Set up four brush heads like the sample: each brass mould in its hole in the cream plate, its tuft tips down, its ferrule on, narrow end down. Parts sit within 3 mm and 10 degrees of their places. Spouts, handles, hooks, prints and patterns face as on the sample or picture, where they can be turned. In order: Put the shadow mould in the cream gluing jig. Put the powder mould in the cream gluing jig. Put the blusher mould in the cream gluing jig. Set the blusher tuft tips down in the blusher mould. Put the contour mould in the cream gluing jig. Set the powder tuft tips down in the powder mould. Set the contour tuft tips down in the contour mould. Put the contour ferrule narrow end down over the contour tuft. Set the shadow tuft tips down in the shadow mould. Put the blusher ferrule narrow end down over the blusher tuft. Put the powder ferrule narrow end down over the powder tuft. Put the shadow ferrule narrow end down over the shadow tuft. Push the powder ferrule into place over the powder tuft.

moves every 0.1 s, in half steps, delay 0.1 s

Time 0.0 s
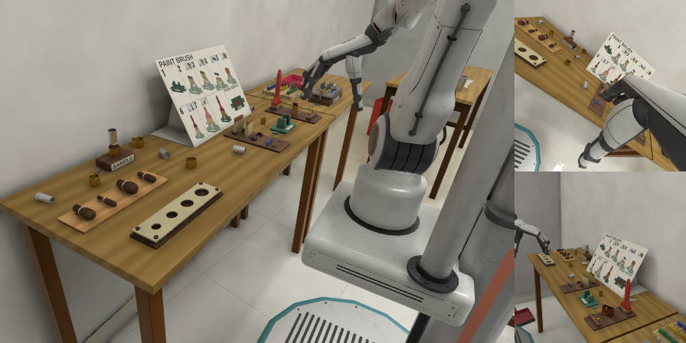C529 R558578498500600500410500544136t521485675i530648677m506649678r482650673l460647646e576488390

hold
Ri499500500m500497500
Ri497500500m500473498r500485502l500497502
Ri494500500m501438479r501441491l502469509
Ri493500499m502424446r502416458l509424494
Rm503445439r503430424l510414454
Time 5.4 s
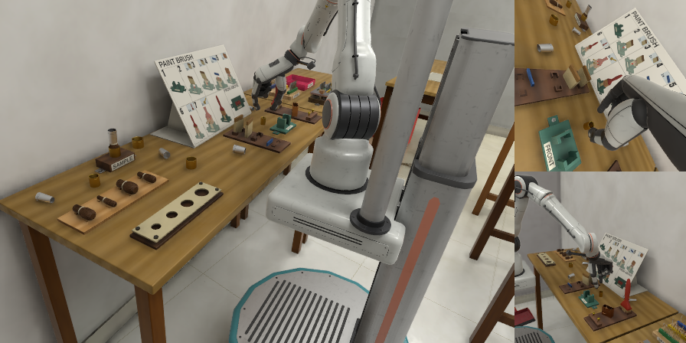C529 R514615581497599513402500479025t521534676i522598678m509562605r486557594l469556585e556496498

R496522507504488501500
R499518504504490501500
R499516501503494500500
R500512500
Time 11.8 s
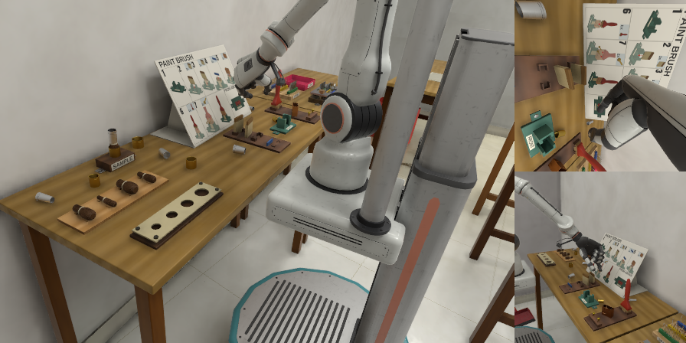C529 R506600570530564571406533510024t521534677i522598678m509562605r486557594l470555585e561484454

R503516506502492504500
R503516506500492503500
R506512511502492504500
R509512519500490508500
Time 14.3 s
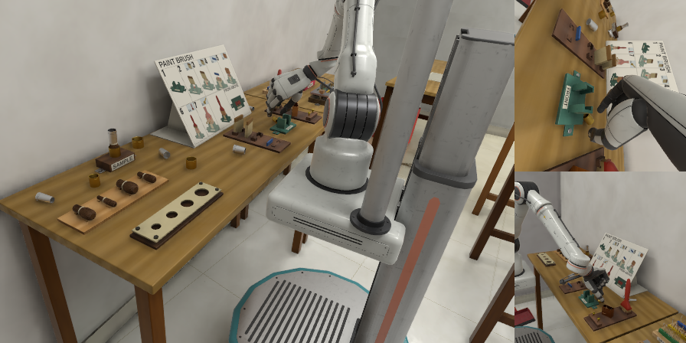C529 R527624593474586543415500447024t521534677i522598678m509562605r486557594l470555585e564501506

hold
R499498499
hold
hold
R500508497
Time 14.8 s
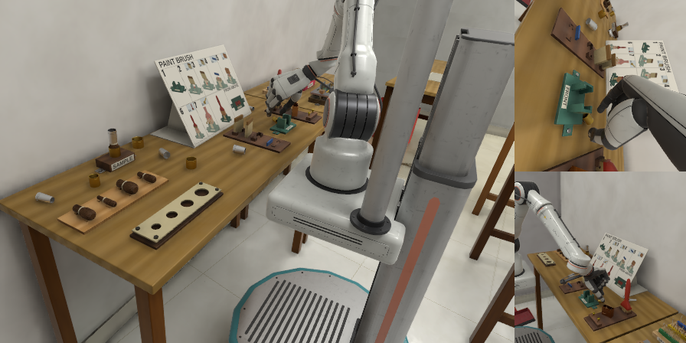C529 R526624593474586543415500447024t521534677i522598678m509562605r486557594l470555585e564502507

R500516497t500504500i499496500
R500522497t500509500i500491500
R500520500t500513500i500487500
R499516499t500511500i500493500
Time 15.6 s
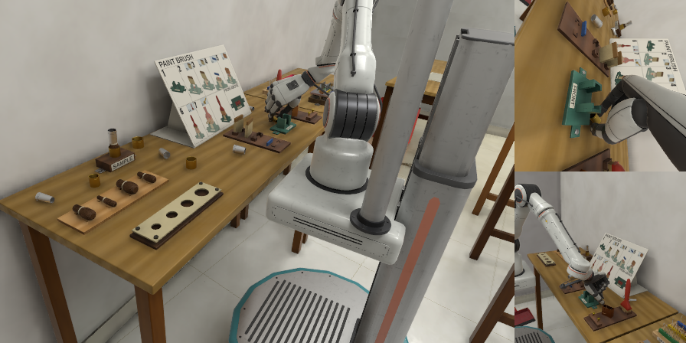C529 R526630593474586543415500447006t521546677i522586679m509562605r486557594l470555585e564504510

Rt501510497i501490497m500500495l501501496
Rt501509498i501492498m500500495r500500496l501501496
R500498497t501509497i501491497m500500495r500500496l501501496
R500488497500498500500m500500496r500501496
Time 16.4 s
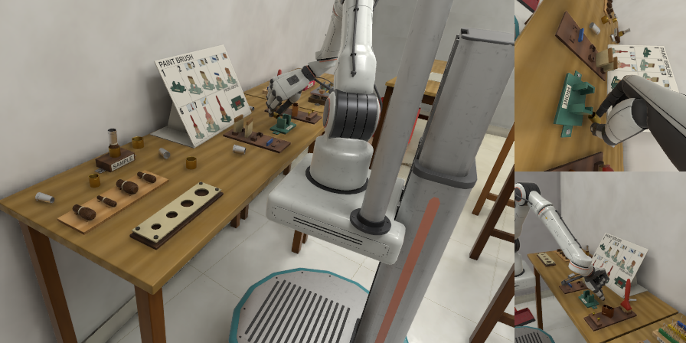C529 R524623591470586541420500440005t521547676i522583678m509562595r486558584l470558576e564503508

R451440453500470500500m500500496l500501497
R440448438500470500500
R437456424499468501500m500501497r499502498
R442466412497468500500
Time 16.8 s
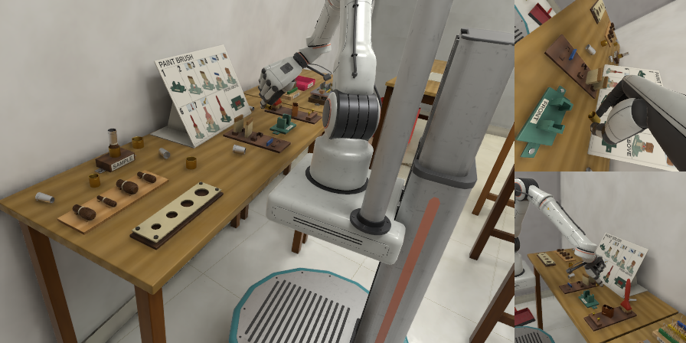C529 R513612580462586534435501424005t522547676i522584678m509563591r486559581l469559573e560498501

R452472408497470500500
R461478400499470501500
R468482395499468501500
R474488395499468501500
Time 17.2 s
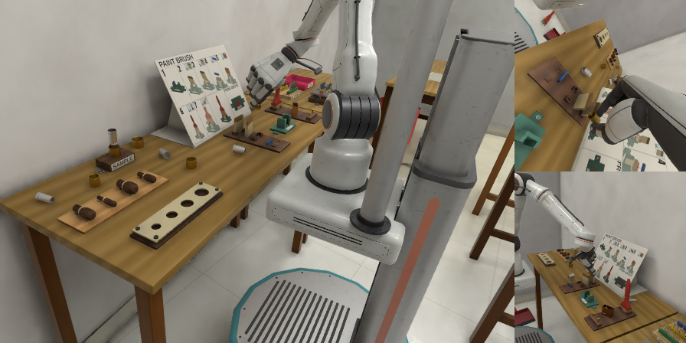C529 R503606558456586524454502411005t522547676i522584678m509564589r485560580l469559573e556492491

R478494393497468500500
R479500392497468500500
R480506391496468502500
R479512392496470502500
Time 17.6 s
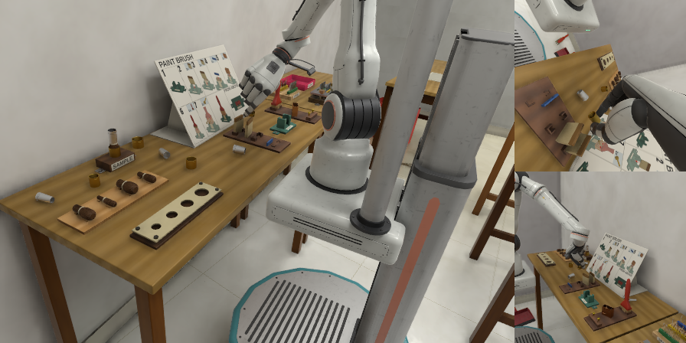C529 R498605535452586514476502403005t522547676i522584678m509564589r485560580l469559573e554488479

R476518395497470500500
R472526397497468500500
R473534402497468500500
R472546412497468500500
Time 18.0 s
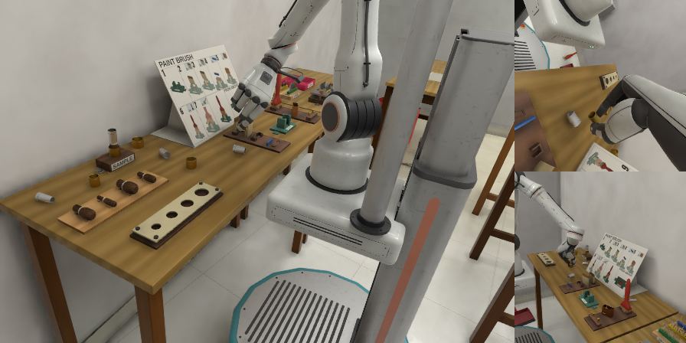C529 R492610512450587502499501400005t522547676i522584678m509564589r485560580l469559573e553486472

R474556425497468500500
R481560450497470500500
R489556471499474501500
R495546487499482501500
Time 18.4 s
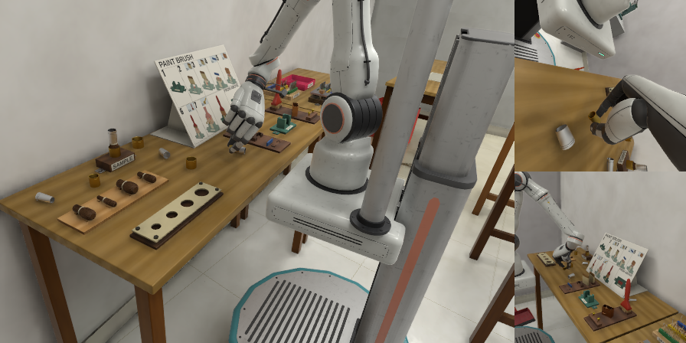C529 R488622497452587490522501402005t522547676i522584678m509564589r485560580l469559573e547488476

R498530496499492501500
R501514499
R501504499
hold
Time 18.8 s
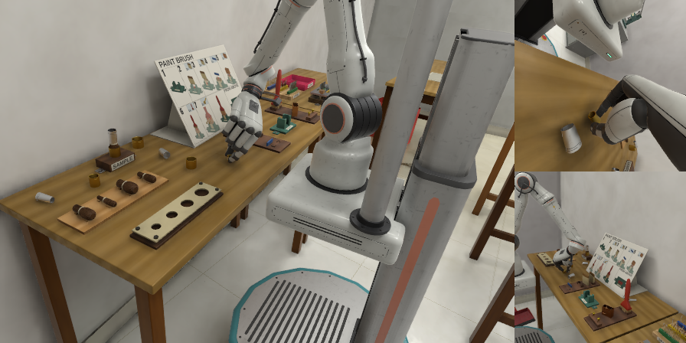C529 R487628496451586486528500404005t522547676i522584678m509564589r485560580l469559573e542491482

hold
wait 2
R503498500
R503500500
R503500500
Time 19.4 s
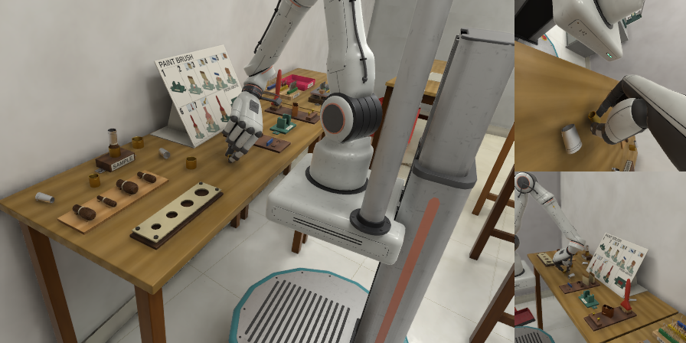C529 R487628496451586486528500404005t522547676i522584678m509564589r485560580l469559573e542491481

hold
Rt500509497r500501499
hold
R500502500
R500506500
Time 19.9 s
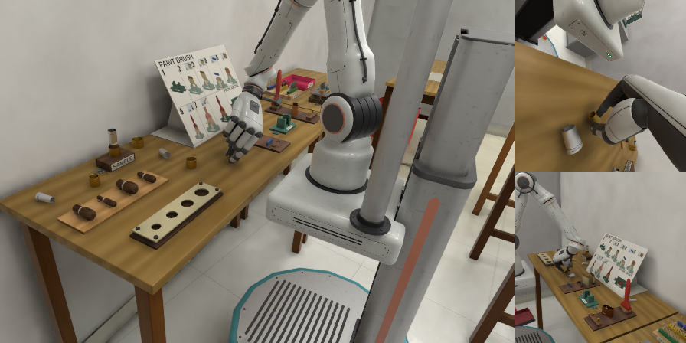C529 R487628496451586486528500404005t521547676i522584678m509564589r486560580l469559573e542491482

R500506500
R501504499
R501502499
hold
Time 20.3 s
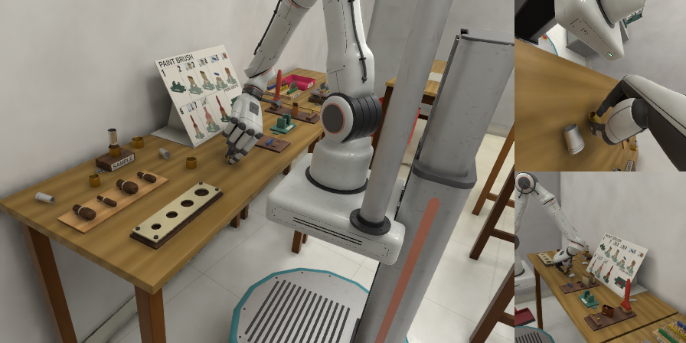C529 R487629496451586486528500404005t521547676i522584678m509564589r486561580l469559572e541491482

hold
Rt501507498i501494498
Rt500502499i500498499
R501496501t500499500i500501500
R501492501t500499500i500501500
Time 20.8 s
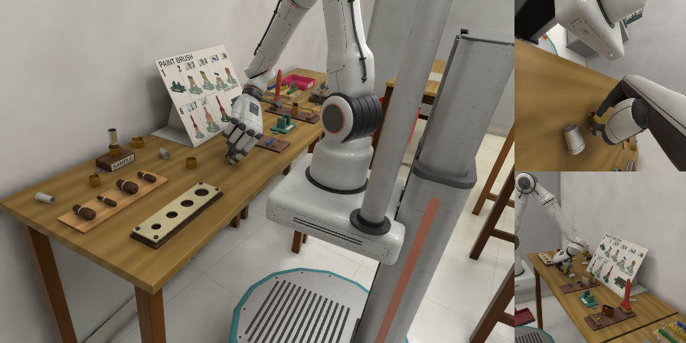C529 R487629496452586486528500404006t521546676i522585678m509564589r486561580l469559572e541491483

R503486500500498503500t500498500i500502500
R504480498499498507500t500498500i499502500
R511468502498500509500t500494500i499507500m500499502r500499502l500499502
R517460505498500509500t500489500i499512500m500500503r500496504l501497504
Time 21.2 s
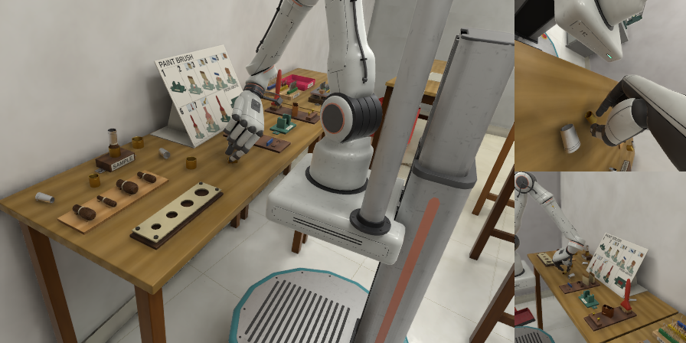C529 R488626496449585486528501404010t521544676i522587678m509564589r486561580l469559573e543490481

R522476506496500510500t500491500m500499510r500498508l501498507
R522500506496500510500m500499506r500499506l501499505
R514516505498500509500m500497507r500500504l500499503
R507520501499500507500m500498506r500500503l500500502
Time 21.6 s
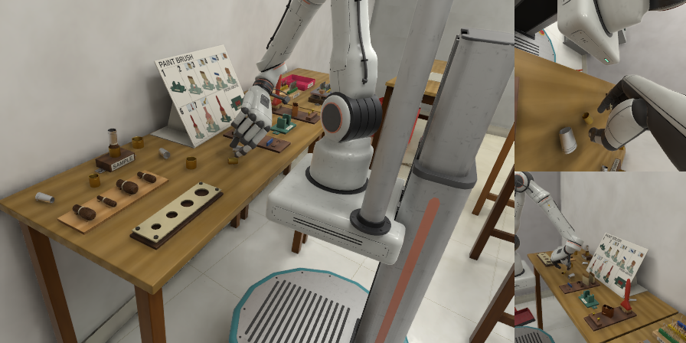C529 R492622497443580484528501404025t521535676i521599678m509562597r486558587l469556579e547489479

R503512500r500500503l501500502
Rr500500503l501500502
Rm499501502r500500503l501500502
Rr500500503l500500503
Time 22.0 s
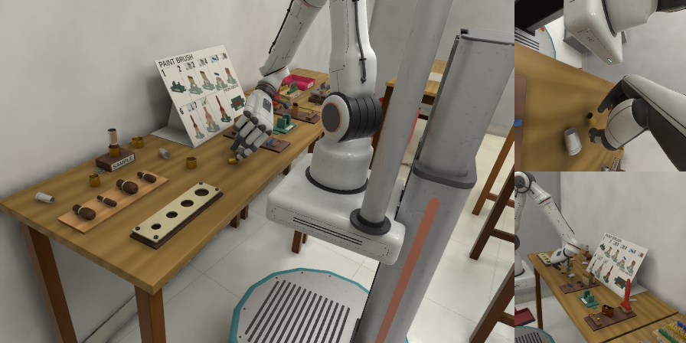C529 R492624498441579483528501404024t521534676i521599678m509560603r486558591l470556582e546490482

R501502499m500501502
R501510496m500502502
R501518493t501501501i500497500
R501520490499500501500t501507501i500492500m500501501
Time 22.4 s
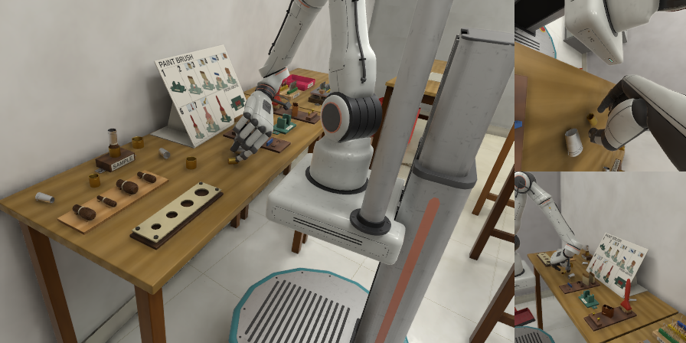C529 R492626497441579483528501404025t521534676i521599678m509561605r486558593l469556584e546490483

R502520491t500511500i500488500
R501516496t500512500i501488500
R500510500t500503499i500498499
R500504500t501506498i501495498m500500497r500500498l501500498
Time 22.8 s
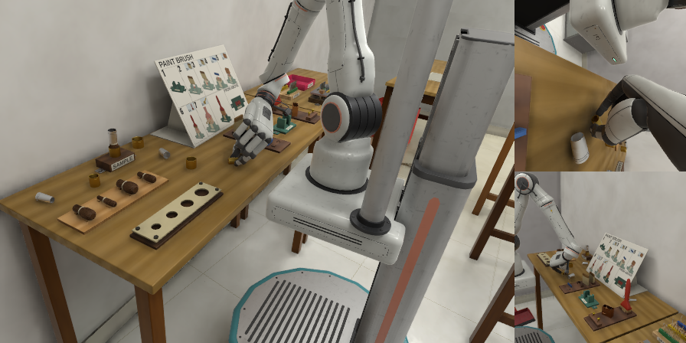C529 R492630496440578483528500404008t521545677i522587678m509562605r486558593l469556584e544492486

Rt500503500i500497500m499500500r500499501l501500500
Rt500502501i500499501
Rt500499500i499501500m500500501r500500501
Rt500503498i500498498m500500497r500501497l500500498
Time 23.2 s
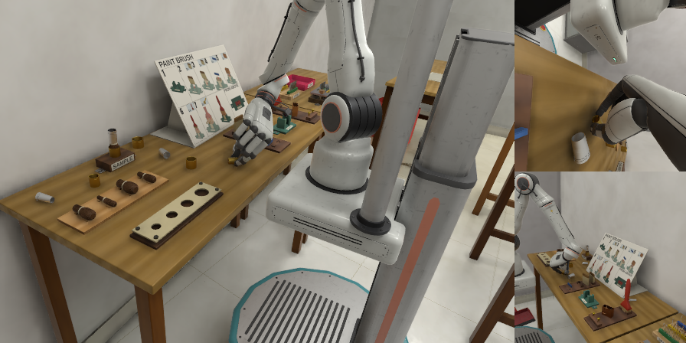C529 R492630496440578483528501404006t521546677i522586678m508562605r486557594l470556584e544492486

R501498499t501507497i501494497m500500495r500500496l501500496
R500488497500500497500t501504499i501498499r500500496
R497476492498502493500t500502500i500500501m500500495r500500496l501501496
R489468479496506486500t500501500m500500496r500500496l500501497
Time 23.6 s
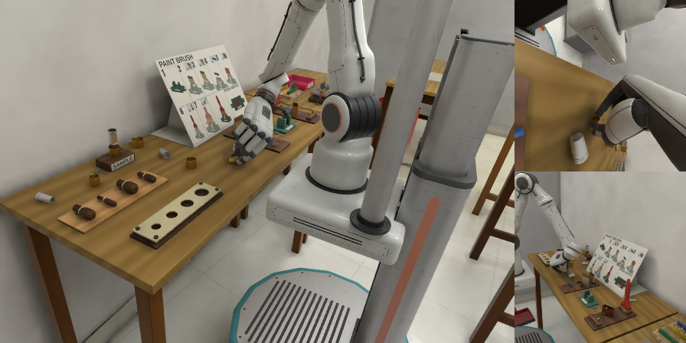C529 R492629495442579483528500404006t522547676i523585677m509562601r486557590l470556580e544491485

R480466466495512479500i500498500m500500496r500501496l500501497
R472468450492516474500t500503500i500496499m500500496l500501498
R467470441490516469500t500504499r499501497l500501498
R466476437490516469500t500505499i500496499m500501496r499501497l500501498
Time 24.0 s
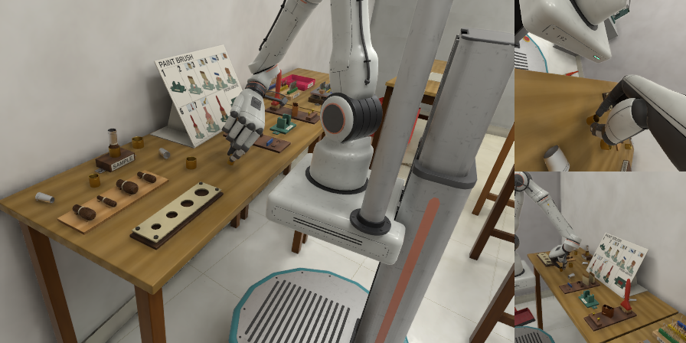C529 R488622487455588485518492402006t522547676i523585678m509563595r486558585l470558577e546488476

R464480438489516471500t500506498i500495498m500501496r499501497l500501497
R464482438489518471500t501507498i501494498m500501496r500501497
R464484438489518471500t501508498i501493498r500502497l500501498
R463484437489518471500m500500498
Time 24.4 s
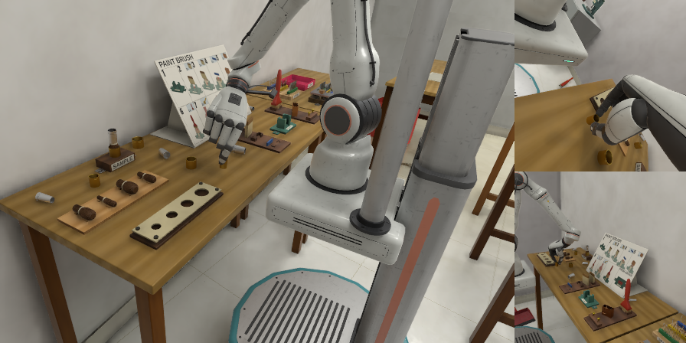C529 R481618473476596484502484401005t522548676i522585677m509564591r486559582l469559574e544487469

R463486437489516471500r500502498
R464488438489516471500i501492498
R464490438489518471500
R464492438489518471500
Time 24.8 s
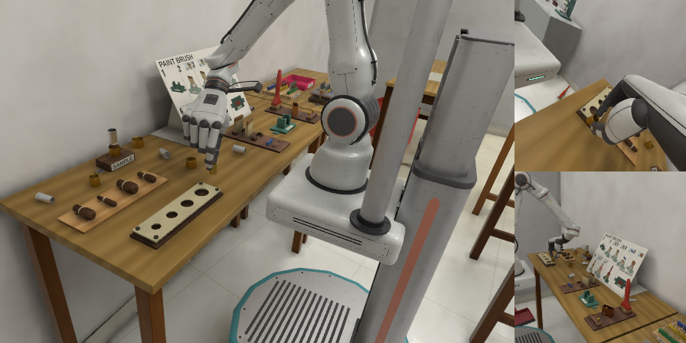C529 R475616459498598479484479403005t522548676i522585678m509564589r486561580l469559573e539488467

R463494437490518472500
R463498437490518472500
R464498438489518471500
R466500439489518471500
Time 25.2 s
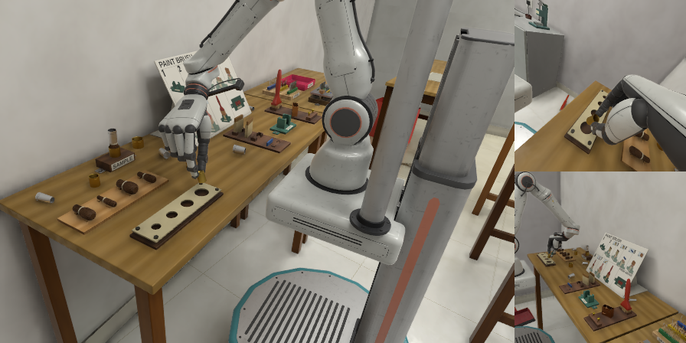C529 R468615445517595473467479408005t522548676i522584678m509564589r486561580l469559573e532490466

R464502438490520469500
R464504438490520469500
R464504438489518471500
R464506438489518471500
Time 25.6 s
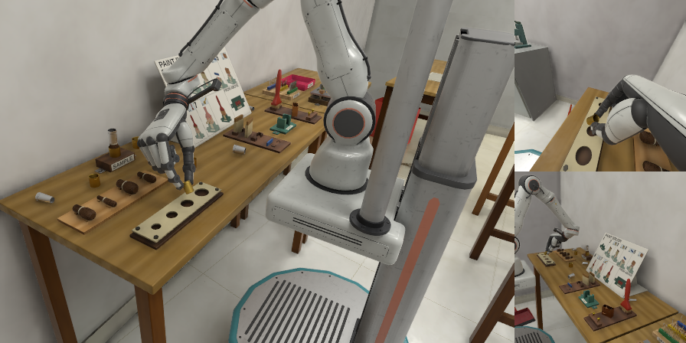C529 R461615430535586463450484415005t522548676i522584678m509564589r486561580l469559573e522494465

R467508441491518471500
R467512441490520469500
R467514441490520469500
R471518449492518474500
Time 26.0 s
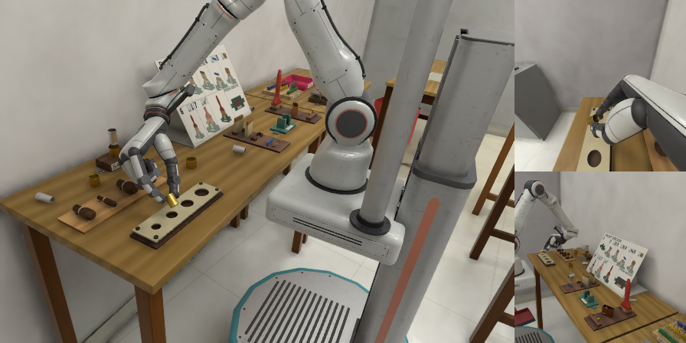C529 R454616416549573453437493423005t522548676i522584678m509564589r486561580l469559573e511500463

R477522457492516476500
R484524472495512485500
R494522486497506494500
R498512496499504499500
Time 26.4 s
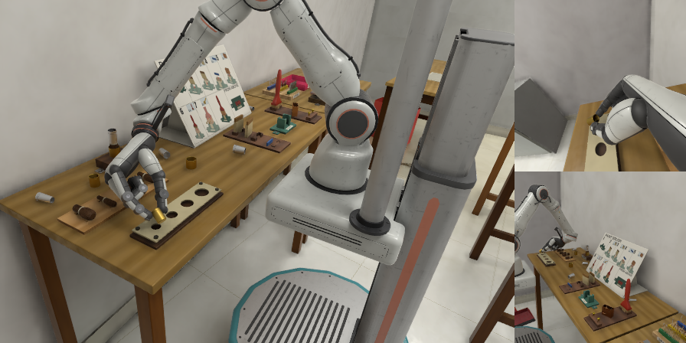C529 R450620407556563446430500429005t522548676i522584678m509564589r486561580l469559573e503506461

Rt500506499i501493498l501500499
Rt500503500i501496499l501500500
Ri501497499m500500502r500500502l501499502
Rt500503499i500497499m500499504r500499503
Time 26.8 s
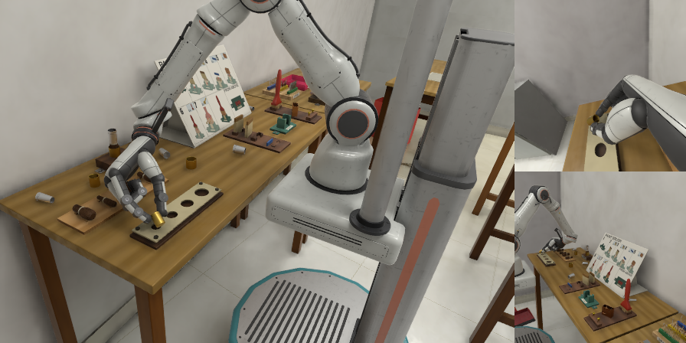C529 R449622407555562445429500430006t521547677i523585678m509564589r486561580l469560572e501507461

Rm500499504r500499503l501499503
Rt500504499m500499503r500499502l501499502
R503496503
hold
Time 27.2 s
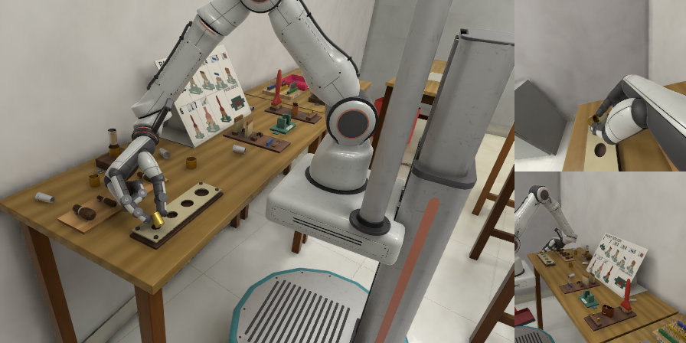C529 R449622407555562444429500430005t521547676i522585678m509562593r486559583l470558576e501507461

hold
hold
Rt501503499m500500502r499500501l500500501
hold
R503492500500498503500m500500502r500500502
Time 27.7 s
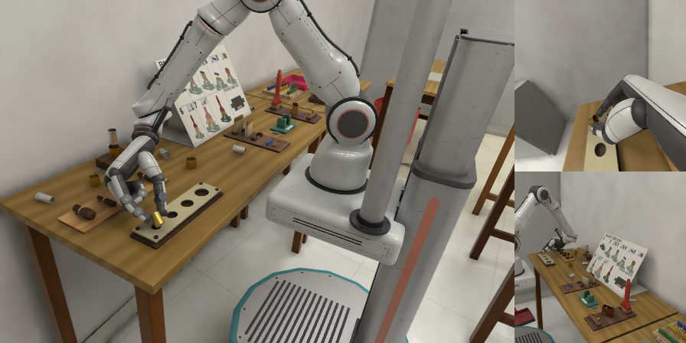C529 R449621407555562444429500430005t521547676i522585678m509562595r486559584l469558576e502507461

R503484500503496508500l501499501
R504480498509492514500
R506480497514490521500
R506480497516488528500
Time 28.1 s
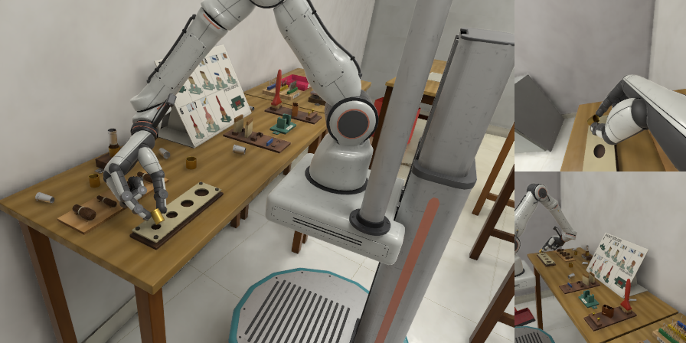C529 R449619407552569450432498427005t521547676i522585678m509562596r486559586l470557578e504505460

R508480497517486529500
R507480495518484527500
R507480495517484529500
R507480495517486529500
